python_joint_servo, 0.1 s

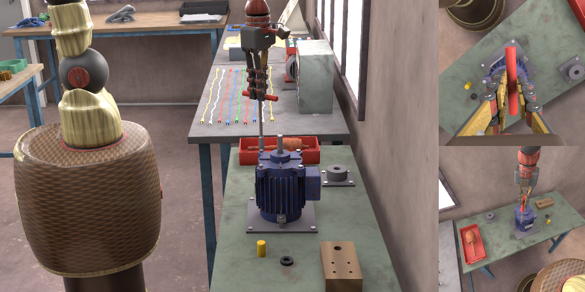R joints 10 -6 28 104 0 53 -141, 486 -82 349, 0 0 -100, 76 65 0, 13. Torso joints 258. Base. Camera 153 -1464 796, 14 91 -39, 98 -18 -5
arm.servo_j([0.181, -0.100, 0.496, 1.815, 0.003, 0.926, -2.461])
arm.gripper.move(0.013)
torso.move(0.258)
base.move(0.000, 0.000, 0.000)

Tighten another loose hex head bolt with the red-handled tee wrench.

arm.servo_j([0.182, -0.099, 0.497, 1.815, 0.003, 0.925, -2.458])
arm.gripper.move(0.000)
